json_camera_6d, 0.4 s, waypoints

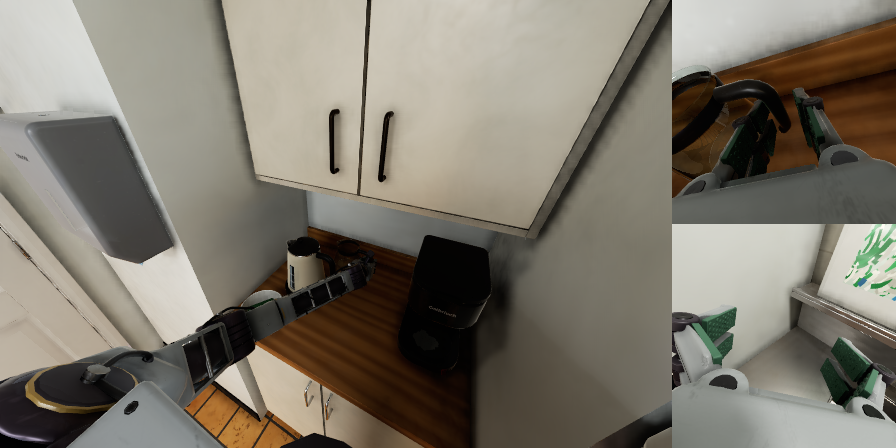R 657 196 175, -20 -17 96, 97 7 21, 112. L 141 173 966, 35 -2 94, 92 21 -34, 34. Camera 724, 0 -85 -52
{"right": {"position": [0.657, 0.196, 0.175], "rotation": [0.105, -0.982, -0.156, 0.974, 0.070, 0.213], "gripper": 0.112}, "left": {"position": [0.141, 0.173, 0.966], "rotation": [0.188, -0.978, -0.092, 0.917, 0.209, -0.339], "gripper": 0.034}}

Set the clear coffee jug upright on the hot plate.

{"right": {"position": [0.657, 0.196, 0.175], "rotation": [0.104, -0.982, -0.156, 0.975, 0.069, 0.213], "gripper": 0.112}, "left": {"position": [0.144, 0.169, 0.973], "rotation": [0.187, -0.978, -0.091, 0.918, 0.207, -0.339], "gripper": 0.034}}
